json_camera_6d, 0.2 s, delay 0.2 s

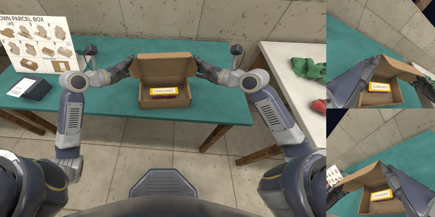R 100 -139 549, -92 17 36, 14 -69 71, 31, tips 55 104 74, 26 146 94, 4 153 102, -17 144 98, -40 122 87. L -93 -139 546, 92 16 36, 15 69 -70, 30, tips 56 -104 74, 26 -145 96, 5 -153 102, -17 -145 98, -40 -123 85. Base. Head 0 58. Camera 1368, 0 -53 -85
{"right": {"position": [0.100, -0.139, 0.549], "rotation": [-0.371, -0.699, -0.611, 0.145, -0.694, 0.706], "gripper": 0.031, "thumb": [0.055, 0.104, 0.074], "index": [0.026, 0.146, 0.094], "middle": [0.004, 0.153, 0.102], "ring": [-0.017, 0.144, 0.098], "little": [-0.040, 0.122, 0.087]}, "left": {"position": [-0.093, -0.139, 0.546], "rotation": [0.361, -0.702, -0.614, 0.154, 0.694, -0.703], "gripper": 0.030, "thumb": [0.056, -0.104, 0.074], "index": [0.026, -0.145, 0.096], "middle": [0.005, -0.153, 0.102], "ring": [-0.017, -0.145, 0.098], "little": [-0.040, -0.123, 0.085]}, "base": [0.000, 0.000, 0.000], "head": [0.000, 1.011]}

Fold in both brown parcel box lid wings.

{"right": {"position": [0.064, -0.128, 0.545], "rotation": [-0.311, -0.752, -0.581, 0.333, -0.659, 0.674], "gripper": 0.030, "thumb": [0.056, 0.104, 0.074], "index": [0.028, 0.142, 0.098], "middle": [0.005, 0.154, 0.102], "ring": [-0.017, 0.145, 0.098], "little": [-0.040, 0.122, 0.085]}, "left": {"position": [-0.060, -0.129, 0.544], "rotation": [0.306, -0.754, -0.581, 0.333, 0.656, -0.677], "gripper": 0.028, "thumb": [0.056, -0.104, 0.074], "index": [0.027, -0.144, 0.096], "middle": [0.004, -0.153, 0.102], "ring": [-0.017, -0.145, 0.097], "little": [-0.039, -0.122, 0.085]}, "base": [0.000, 0.000, 0.000], "head": [-0.002, 1.010]}
